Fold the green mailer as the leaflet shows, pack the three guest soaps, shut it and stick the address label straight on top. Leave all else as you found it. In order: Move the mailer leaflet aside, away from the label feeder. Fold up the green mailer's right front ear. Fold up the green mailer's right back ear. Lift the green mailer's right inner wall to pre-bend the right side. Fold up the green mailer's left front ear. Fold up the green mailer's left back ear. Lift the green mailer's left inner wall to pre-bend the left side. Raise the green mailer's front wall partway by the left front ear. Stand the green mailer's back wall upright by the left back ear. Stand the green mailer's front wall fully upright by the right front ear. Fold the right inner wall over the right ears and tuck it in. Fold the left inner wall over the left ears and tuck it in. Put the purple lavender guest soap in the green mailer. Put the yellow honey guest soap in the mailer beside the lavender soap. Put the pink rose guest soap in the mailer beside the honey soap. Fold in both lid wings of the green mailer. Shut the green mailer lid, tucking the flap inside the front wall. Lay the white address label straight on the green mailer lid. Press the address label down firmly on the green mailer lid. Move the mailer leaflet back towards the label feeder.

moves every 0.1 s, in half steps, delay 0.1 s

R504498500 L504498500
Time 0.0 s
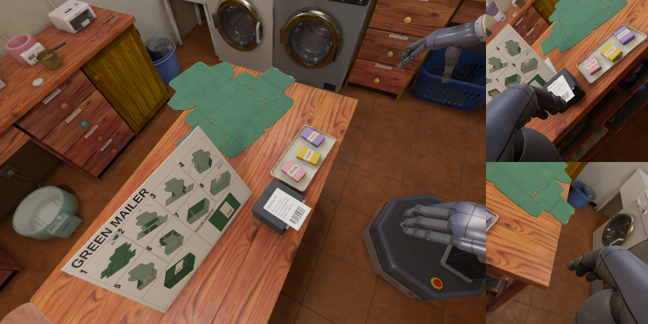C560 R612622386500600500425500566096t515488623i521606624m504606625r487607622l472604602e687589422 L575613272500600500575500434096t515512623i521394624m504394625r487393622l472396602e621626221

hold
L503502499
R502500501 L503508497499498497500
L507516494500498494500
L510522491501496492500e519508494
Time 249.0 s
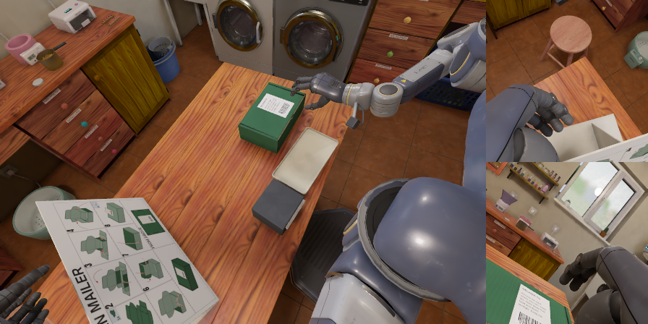C560 R530641386446576535436435542053t515513625i524580626m506581625r490540566l479539559e641617401 L393604254491571570564450559046t515484624i521422625m504422625r488421622l472419609e489568209

hold
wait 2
L506498502
L506496502
L504496500
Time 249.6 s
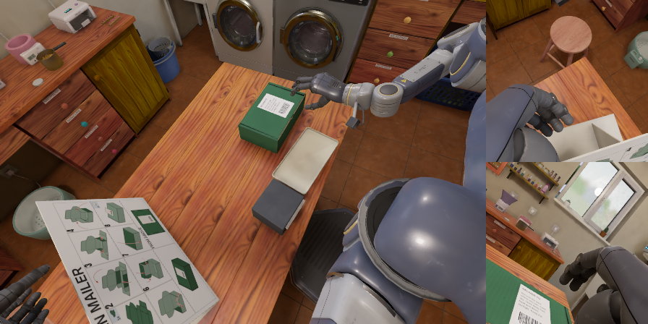C560 R530641386446576535436435542053t515513625i524580626m506581625r490540566l479539559e641617401 L393604254491571570564450559046t515484624i521422625m504422625r488421622l472419609e489568209

hold
hold
L508514507t500496500i500505500m500504500r500505500l500504500
L513530516500498500500
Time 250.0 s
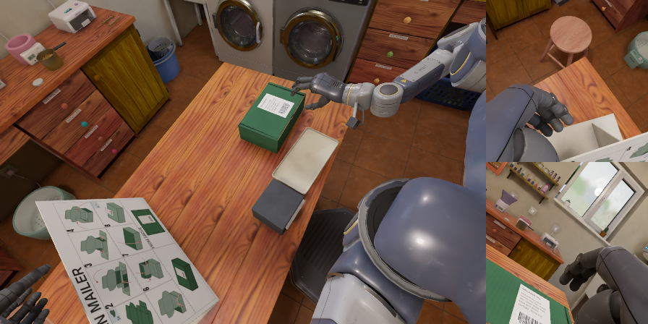C560 R530641386446576535436435542053t515513625i524580626m506581625r490540566l479539559e641617401 L394605254491571570564450559045t515483624i521423625m504423625r488422622l472420609e490569208

L518540520t500496500i500505500m500504500r500505500l500504500
L522544521t500496500i500505500m500504500r500506500l500504500
L523542519i500505500m500504500r500506500l500504500e508514490
L520538516t500496500i500505500m500504500r500506500l500505500e507506494
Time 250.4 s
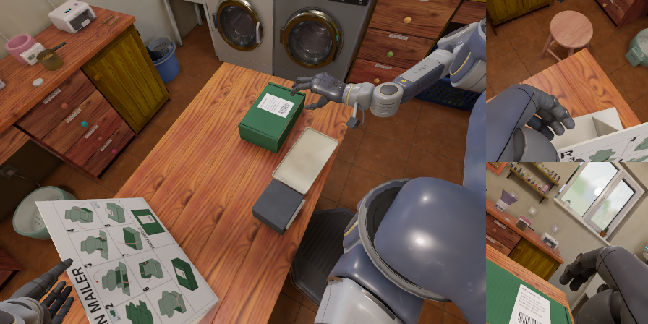C560 R530641386446576535436435542053t515513625i524580626m506581625r490540566l479539559e641617401 L397615259491571570563450559034t515478624i521430625m504429625r488430622l472426609e491572206

L517530513t500496500i500505500m500504500r500506500l500505500
L514520509t500496500i500505500m500504500r500506500l500505500
L509510505t500496500i500505500m500504500r500506500l500505500
Lt500496500i500505500m500504500r500506500l500505500
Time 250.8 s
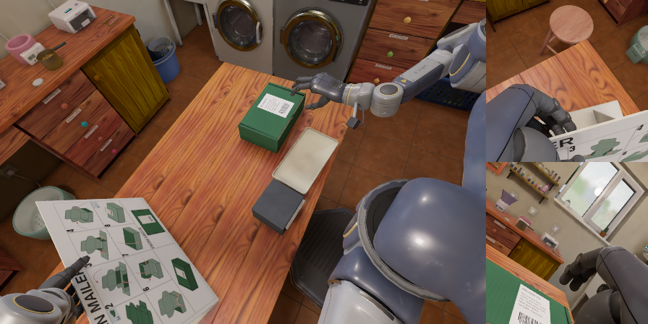C560 R530641386446576535436435542053t515513625i524580626m506581625r490540566l479539559e641617401 L400620261490571570563450559024t515474624i521436625m504434625r488438622l472432609e492574205

Lt500496500i500505500m500504500r500506500l500506500
Lt500496500i500505500m500504500r500506500l500506500
Lt500496500i500505500m500504500r500506500l501506500
Lt500496500i500505500m500504500r500506499l501506500
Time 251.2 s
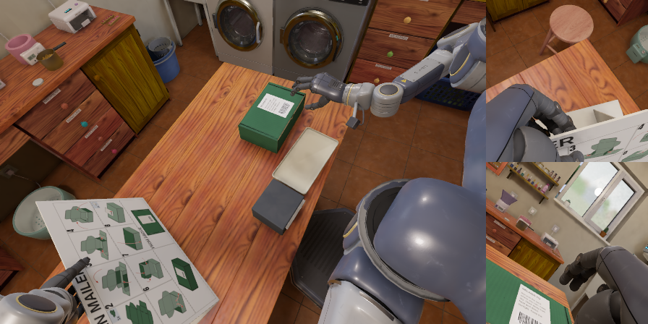C560 R530641386446576535436435542053t515513625i524580626m506581625r490540566l479539559e641617401 L400620261490571570563450559013t515469624i521443626m504439625r488444622l472440609e492574205

Lt500495500i500505500m500504500r500501499l500506500
Lt499495500i500506500m500504500r500499499l500506500
Lt499495500m500504500
Lt500495500i500501499m500505500
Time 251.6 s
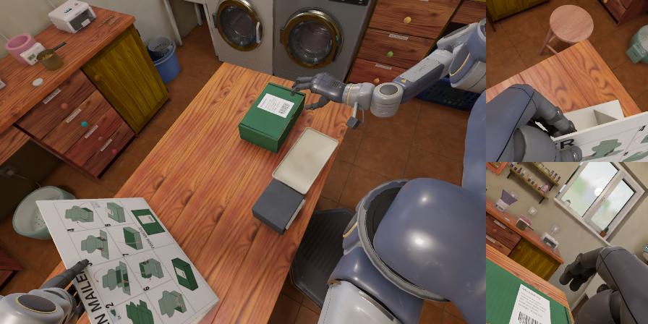C560 R530641386446576535436435542053t515513625i524580626m506581625r490540566l479539559e641617401 L400620261491571570563450559003t515463624i521447626m504444625r488445621l472447610e492574205

Lt500497500i500500499m500505500
Li500502499m500499500l500502500
L504498501t501485495i499510497m500501499r500501500l500504500
L510494508497500503500t503472488i498516494m501505497r500502499
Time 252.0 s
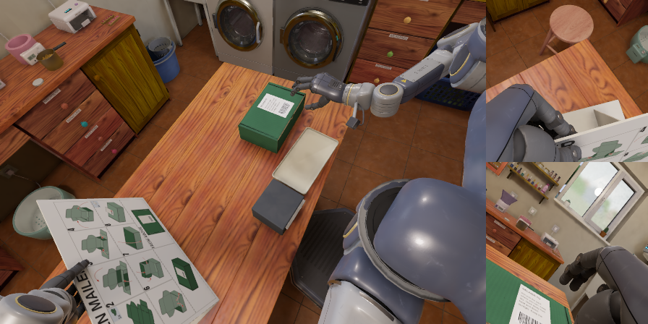C560 R530641386446576535436435542053t515513625i524580626m506581625r490540566l479539559e641617401 L400620261491571570563450559000t515463625i521449626m504446625r488445621l472449610e492574205

L517488513495500507500t505464481i498520491m501508496r500504498l501503499
L524482520492500510500i496521490l502504498
L532476527489500513500t503465482i493522490m500507497l500503499
L539472532486500514500i496523489l501503499
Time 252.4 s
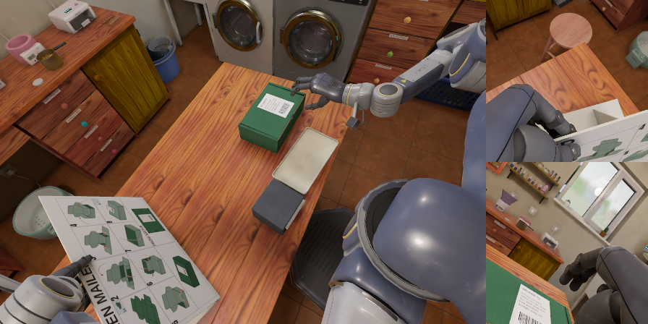C560 R530641386446576535436435542053t515513625i524580626m506581625r490540566l479539559e641617401 L404617265486574565567458562000t515461624i522449626m505448624r488448620l472450610e495570204

L541470533485500516500
L540466535485500516500e506482500
L535462531489500513500e500498500
L521458517493500506500e496508500
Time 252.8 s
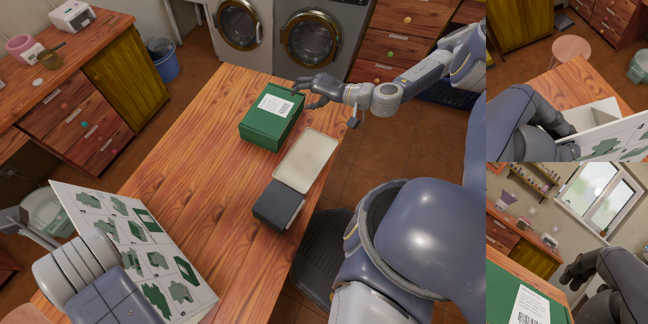C560 R530641386446576535436435542053t515513625i524580626m506581625r490540566l479539559e641617401 L412611272477579557570473566000t515461624i522450626m504449624r488448620l472450610e497565203

L507456505e495504502
L502458501500500500500e493508502
L503464499e494514500
L503478499e493512502
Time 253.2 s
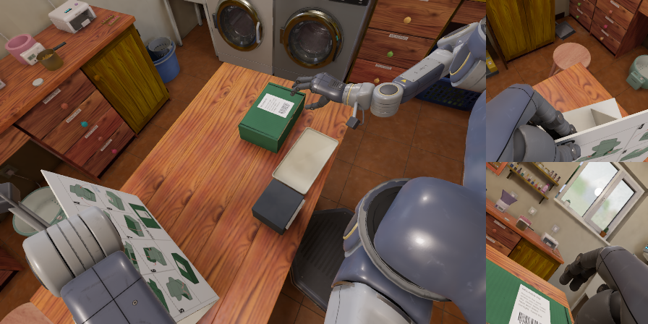C560 R530641386446576535436435542053t515513625i524580626m506581625r490540566l479539559e641617401 L412603273476579556570474566000t515461624i522450626m504449624r488448620l472450610e496567204

Le497504501
hold
hold
L512490507500516500500t505465481l502502499
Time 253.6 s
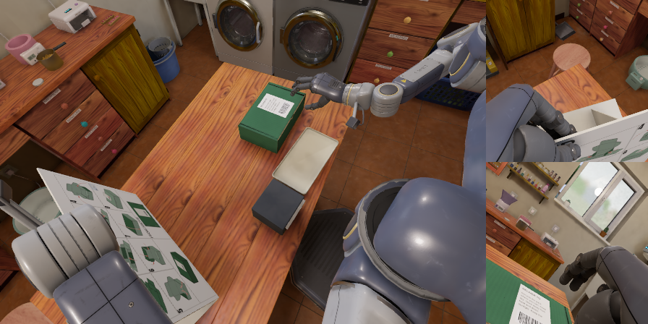C560 R530641386446576535436435542053t515513625i524580626m506581625r490540566l479539559e641617401 L412602273476579556570474566000t515461624i522450626m504449624r488448620l472450610e496568204

L523486513500532500500
L527486514502536501500
L526484516502536501500e507514492
L524484516500538500500
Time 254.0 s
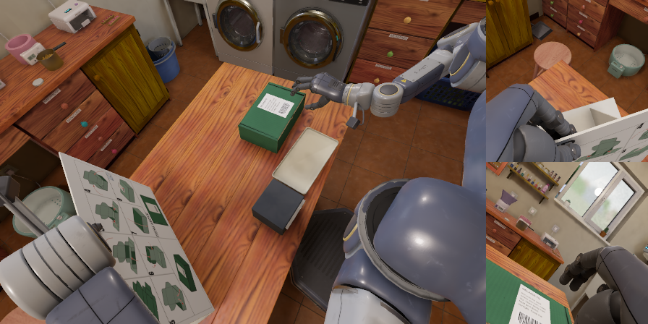C560 R530641386446576535436435542053t515513625i524580626m506581625r490540566l479539559e641617401 L417599276491579561585474546000t515461624i522449626m504449624r488448620l473450609e498571202

L524484516500538500500
L524484516500536500500
L524484516500536500500
L525484518500538500500e492512503
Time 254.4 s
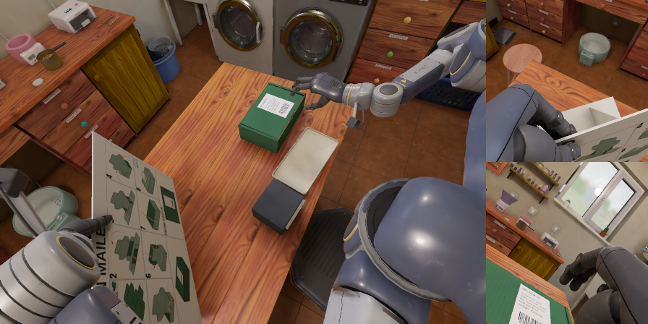C560 R530641386446576535436435542053t515513625i524580626m506581625r490540566l479539559e641617401 L423597280508579560594474521000t515461624i522449626m504449624r488448620l473450609e497576201

L525484518500538500500e489508506
L525484518500538500500r500500501e486512508
L525484518502536501500e483512511
L525486518500536500500e480510514
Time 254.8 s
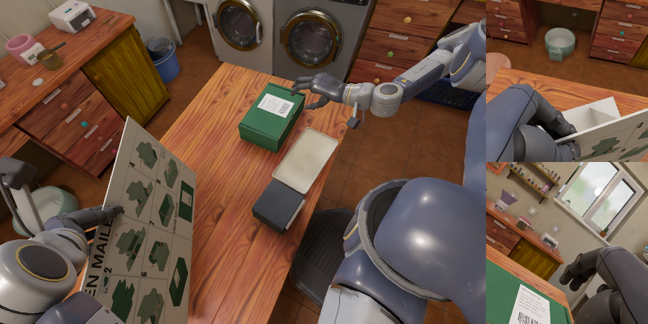C560 R530641386446576535436435542053t515513625i524580626m506581625r490540566l479539559e641617401 L428594283525579556596474493000t515461624i522449626m504449624r488448621l473450609e494578203

L525486518500536500500r501502499e479506516
L525484518500536500500e478502517
L525484518500538500500e475502520
L525482518500538500500e472500523
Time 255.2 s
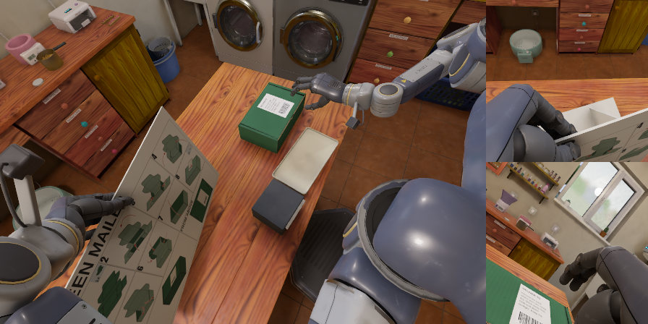C560 R530641386446576535436435542053t515513625i524580626m506581625r490540566l479539559e641617401 L434591287540579546591474467000t515461624i522449626m504449624r488449620l473451609e490579207

L525486518500536500500e471500525
L525490518500536500500e474502524
L523502517500534500500e476506523
L515538512500522500500e490524509
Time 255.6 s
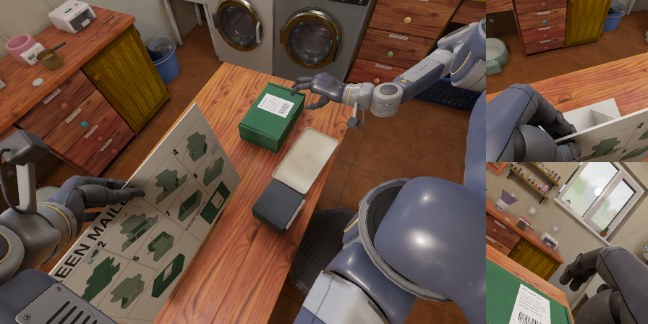C560 R530641386446576535436435542053t515513625i524580626m506581625r490540566l479539559e641617401 L439590291551579534578474443000t515461624i522449626m504449624r488449620l473451609e484580211

L507576503e503548497
L504582500e512552490
L504570500e512540492
L504554500e508532497
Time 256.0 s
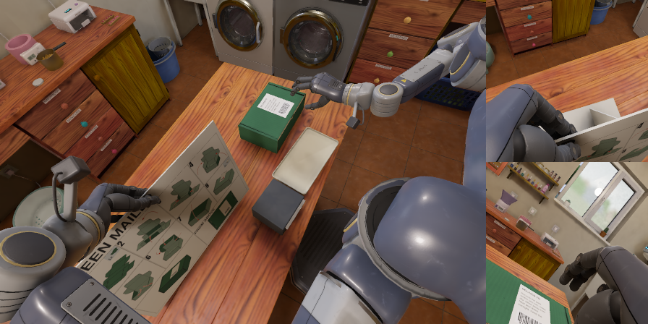C560 R530641386446576535436435542053t515513625i524580626m506581625r490540566l479539559e641617401 L440607291552579532576474440000t515461624i522449626m504449624r488449620l473451609e486590210

L502540501e504524500
L490526509495500496500e489502511
L478518517493500491500
L468514526489500485500
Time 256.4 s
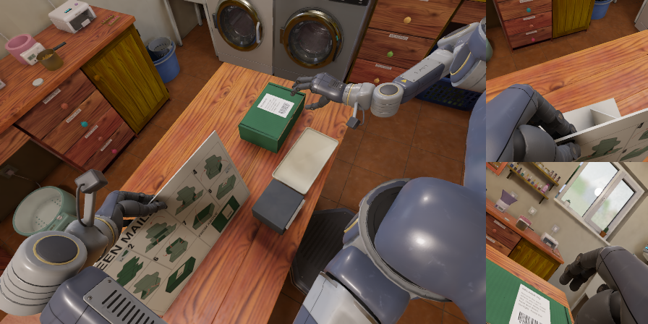C560 R530641386446576535436435542053t515513625i524580626m506581625r490540566l479539559e641617401 L437614293555578530575470441000t515461624i522449626m504449624r488449620l473451609e484592213

L463516531487500484500
L462518533487500484500
L465518530487500484500
L474516524488500487500
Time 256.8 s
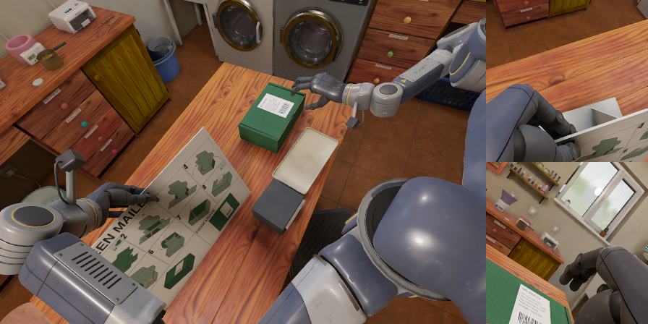C560 R530641386446576535436435542053t515513625i524580626m506581625r490540566l479539559e641617401 L429618300565573523570455445000t515461624i522449626m504449624r488448620l473450609e473588226

L483512517492500493500
L493504508
L500500500498498499500e495492507
Le500492500
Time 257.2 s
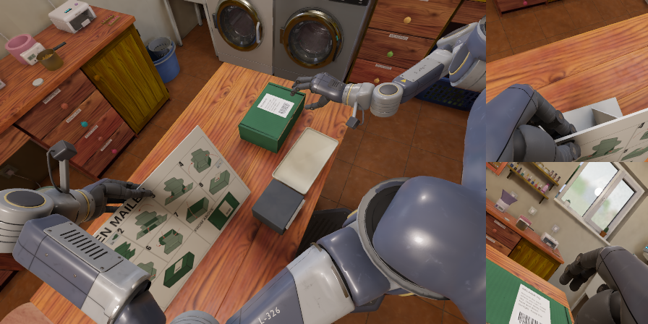C560 R530641386446576535436435542053t515513625i524580626m506581625r490540566l479539559e641617401 L426620302568571520568450447000t515461624i522449626m504449624r488448620l473450609e470587231

hold
Lt503473487i497517492m500505497r500501500
Lt501490497i499506498m500502499r500501500l500501500
Lt500501500i500499500m500499500r500499500l500499500
Lt500502500i500498500m500498500r500498500l500498500
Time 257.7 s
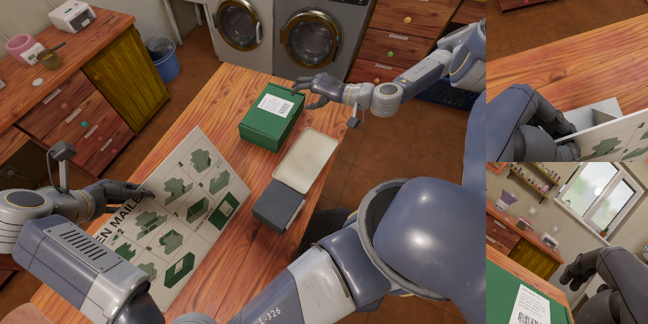C560 R530641386446576535436435542053t515513625i524580626m506581625r490540566l479539559e641617401 L426620302568571521568450447000t515463625i522449626m504448624r488448621l472450610e470587231

Lt500503500i500496501m500497500r500496500l501498500
Lt500503500i500494501m500495500r500495500l500495500
Lt500511500i501483500m500488501r500488500l500484500
Lt500518500i500474497m500485501r500484501l500481500
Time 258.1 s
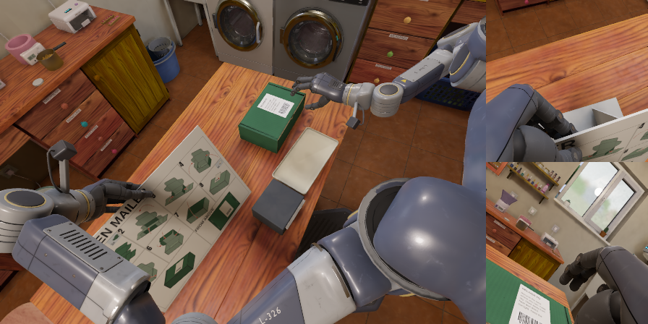C560 R530641386446576535436435542053t515513625i524580626m506581625r490540566l479539559e641617401 L426620302568571520568450447011t515468625i522443627m504442625r488441620l473443610e470587231

Lt500520500i499472496m500483501r500481501l500476500
Lt500512499i499484498m500486500l500485500
Li499495501m500489500r499490500l500489499
hold
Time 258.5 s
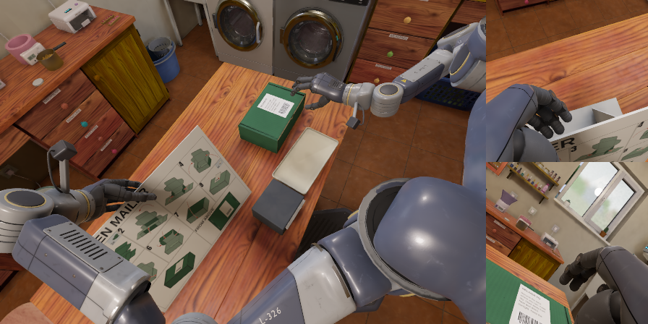C560 R530641386446576535436435542053t515513625i524580626m506581625r490540566l479539559e641617401 L426620302568571520568450447051t515486624i521418624m504423625r488422621l473420610e470587231

Lt500501500i500502501
Lr500499500
hold
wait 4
Le498510506
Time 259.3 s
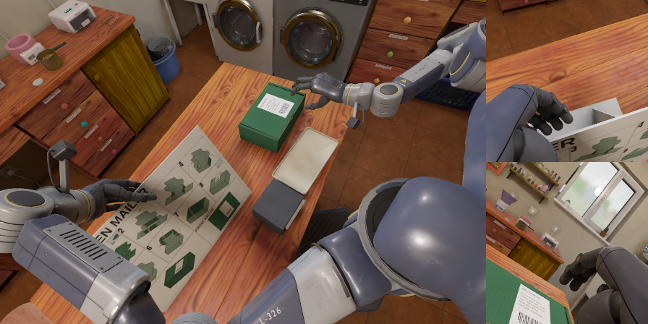C560 R530641386446576535436435542053t515513625i524580626m506581625r490540566l479539559e641617401 L426620302568571520568450447052t515487624i521420625m504420625r487419621l473417609e470587231

Le496520509
Le498526510
L499488504
L493476508
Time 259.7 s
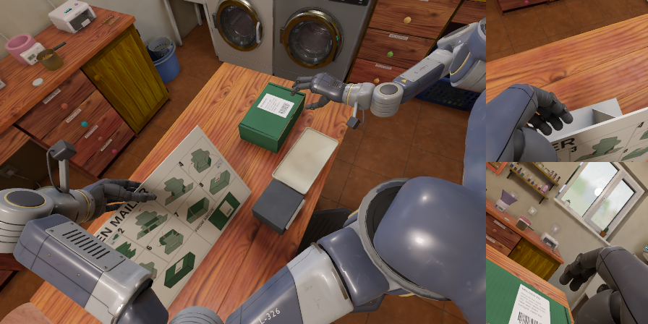C560 R530641386446576535436435542053t515513625i524580626m506581625r490540566l479539559e641617401 L426620302568571521568450447052t515487624i521420625m504420625r487419621l473417609e470590233

L486458514e486466527
L480446518e485456535
L484434515
L492422510
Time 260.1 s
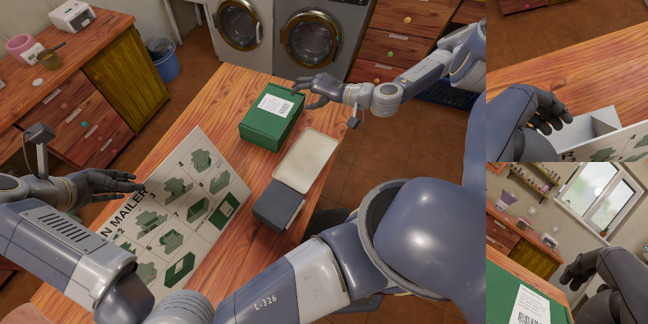C560 R530641386446576535436435542053t515513625i524580626m506581625r490540566l479539559e641617401 L421609306568571520568450447052t515487624i521420625m504420625r487419621l473417609e467582239

L502418501
L509418493
L511442494
L507476498
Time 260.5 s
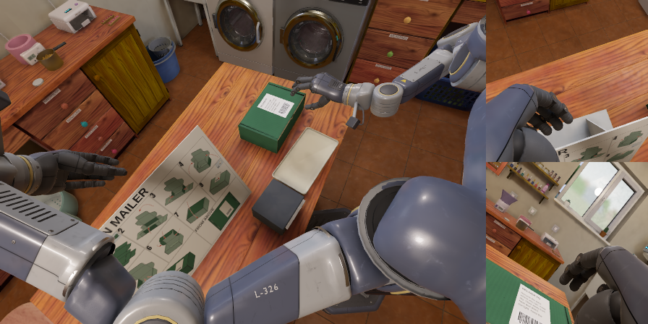C560 R530641386446576535436435542053t515513625i524580626m506581625r490540566l479539559e641617401 L422593305567571520569450447052t515487624i521420625m504420625r487419621l473417609e466573243

L503496499
hold
hold
hold
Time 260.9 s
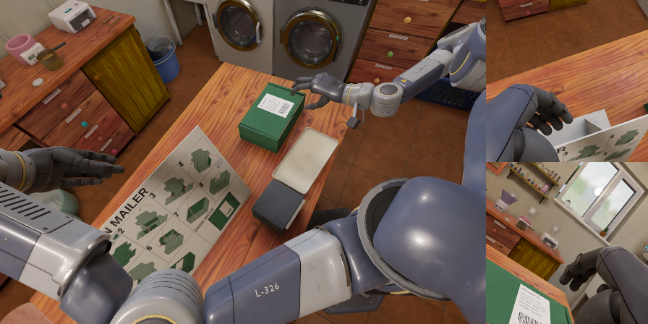C560 R530641386446576535436435542053t515513625i524580626m506581625r490540566l479539559e641617401 L422592305568571520568450447052t515487624i521420625m504420625r487419621l473417609e466573243

hold
L503500499
L503500499
hold
